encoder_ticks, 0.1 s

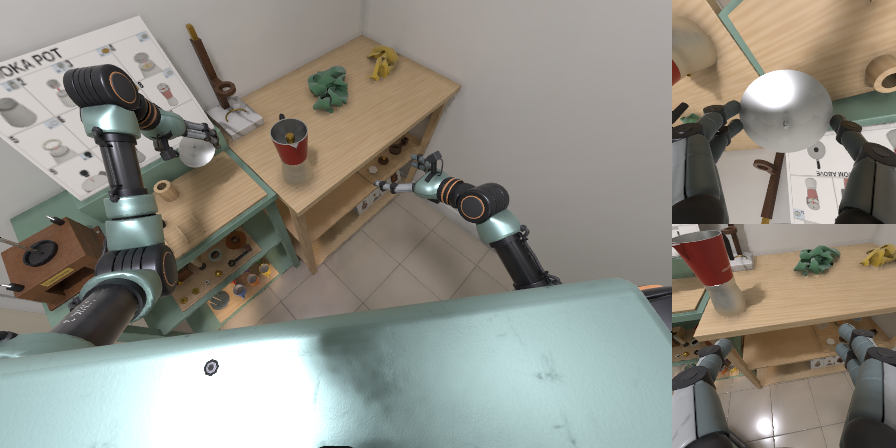R joints -13 33 123 48 -43 74, 523 -230 916, 78 44 -45, 49 -87 -1, 118, tips 0 -68 145, 12 67 146, -12 67 146. L joints 37 15 91 23 -105 -79, 638 300 961, 38 -12 -92, -9 98 -17, 98, tips 0 61 145, 12 -54 146, -12 -54 147. Torso joints 687. Base. Camera 117 -8 1429, 46 -6 -88, -13 -99 0
1898,2423,3448,2598,1557,2888,118,0,-68,145,12,67,146,-12,67,146,2469,2222,3081,2306,851,1143,98,0,61,145,12,-54,146,-12,-54,147,687,0,0,2048

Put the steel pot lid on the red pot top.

1897,2424,3448,2599,1559,2888,118,0,-69,145,12,67,147,-12,67,146,2519,2128,3051,2230,817,1162,83,0,52,146,12,-48,147,-12,-49,147,687,0,0,2048
